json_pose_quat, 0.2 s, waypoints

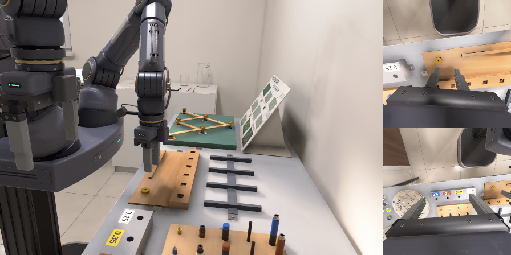R 268 -422 255, 0 0 -100, 0 100 0, 110. L 346 -113 84, 0 0 -100, 18 98 1, 37. Base. Camera 543 -799 430, -12 94 -31, 99 14 4
{"right": {"position": [0.268, -0.422, 0.255], "rotation": [0.001, 0.000, -1.000, 0.000], "gripper": 0.110}, "left": {"position": [0.346, -0.113, 0.084], "rotation": [0.002, 0.092, 0.996, 0.003], "gripper": 0.037}, "base": [0.000, 0.000, 0.000]}

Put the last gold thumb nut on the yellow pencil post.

{"left": {"position": [0.337, -0.136, 0.068], "rotation": [0.002, 0.032, 0.999, -0.001]}}
